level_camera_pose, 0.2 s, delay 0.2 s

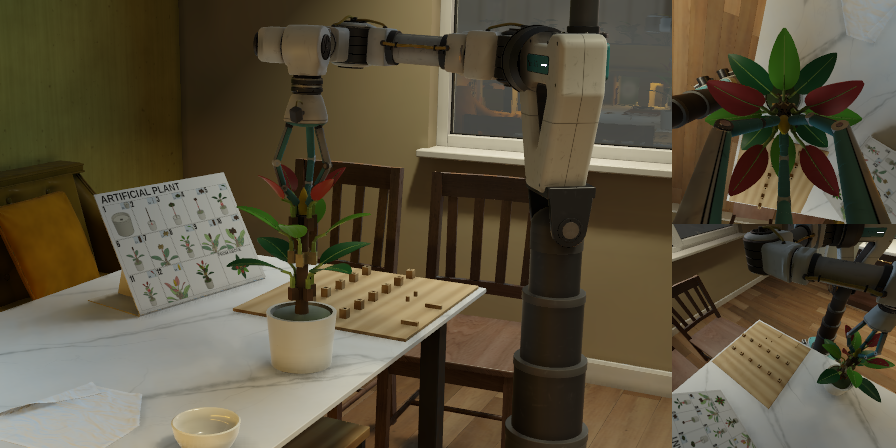R -59 364 1832, -3 100 -2, -75 -1 66, 15, tips 0 -13 199, 12 7 199, -13 8 199. Base. Camera 698, 0 22 98, 100 -1 0
R485591708497600498425499566015t500500500i500500500m500500500 B500500500

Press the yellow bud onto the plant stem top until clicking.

R485591708497600498425499566021t500497500i502501500m498501500
